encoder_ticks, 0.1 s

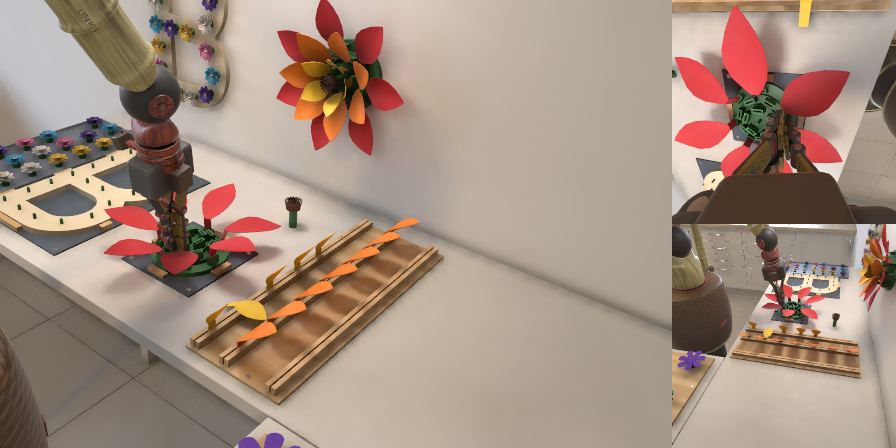R joints -8 -3 42 108 18 24 65, 483 103 59, 13 14 -98, -94 -30 -17, 0. Torso joints 220. Base. Camera 53 -737 647, 59 62 -51, 74 -66 6
1953,2016,2531,3281,2250,2324,2783,0,220,0,0,2048

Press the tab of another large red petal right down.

1953,2022,2536,3277,2257,2317,2776,0,220,0,0,2048
